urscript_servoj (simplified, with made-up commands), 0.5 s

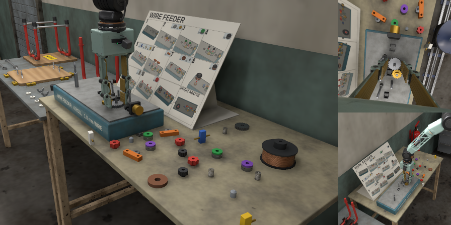R joints -22 48 92 0 40 -68, 820 313 917, 0 0 -100, -100 0 0, 50. Torso joints 157. Base. Camera 309 -644 1308, 57 73 -38, 79 -61 1
servoj([-0.3768, 0.8371, 1.6070, 0.0015, 0.6958, -1.1939])
rq_move(183)
set_torso([0.157])
set_base([0.000, 0.000, 0.0000])

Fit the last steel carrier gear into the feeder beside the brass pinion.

servoj([-0.3768, 0.7926, 1.5964, 0.0014, 0.7506, -1.1937])
